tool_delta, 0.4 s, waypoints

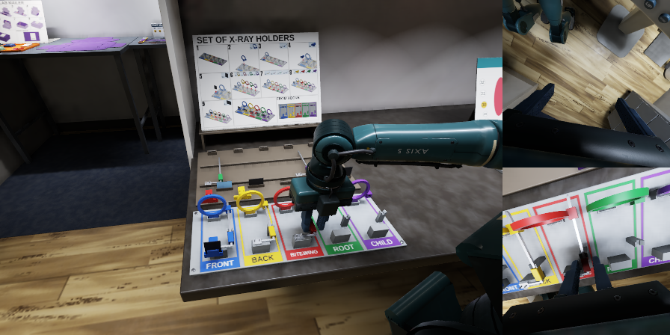R 134 415 344, 0 100 1, 99 0 15, 24. L -455 221 -47, 0 100 0, -87 0 -49, 110. Base. Head -29 37. Camera 463, 0 60 80, 100 0 0

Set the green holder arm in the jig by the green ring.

R501498489500500500501 B500500500 E501500
